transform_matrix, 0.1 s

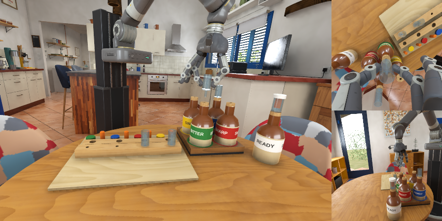R 678 -94 301, -4 -1 -100, -98 -19 4, 28, tips 0 -28 175, 30 97 176, 0 24 178, -30 95 176. Camera 936 -707 348, -58 77 -26, 79 61 5
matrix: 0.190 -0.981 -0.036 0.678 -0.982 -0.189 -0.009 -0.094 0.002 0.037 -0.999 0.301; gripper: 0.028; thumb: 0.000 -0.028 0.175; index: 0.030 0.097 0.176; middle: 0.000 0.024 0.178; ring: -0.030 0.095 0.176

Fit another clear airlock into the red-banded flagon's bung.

matrix: 0.181 -0.983 -0.034 0.717 -0.983 -0.181 -0.006 -0.047 0.000 0.034 -0.999 0.307; gripper: 0.013; thumb: 0.000 -0.017 0.172; middle: 0.000 0.007 0.172
